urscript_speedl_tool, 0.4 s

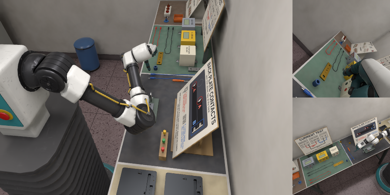R -19 681 964, 19 93 30, 2 -31 95, 70, tips 15 -12 123, 15 103 125, 6 44 74, -10 40 66, -21 39 59. Base. Camera 877, -4 71 70, 100 5 0

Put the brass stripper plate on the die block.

speedl(in_tool([0.003, 0.003, 0.001, 0.01, 0.00, 0.00]), a=5)
rq_move(69)
set_thumb([0.000, 0.000, 0.000])
set_index([0.000, 0.000, 0.000])
set_middle([0.000, 0.000, 0.000])
set_ring([0.000, 0.000, 0.000])
set_little([0.000, 0.000, 0.000])
set_base([0.153, 0.062, -0.015])
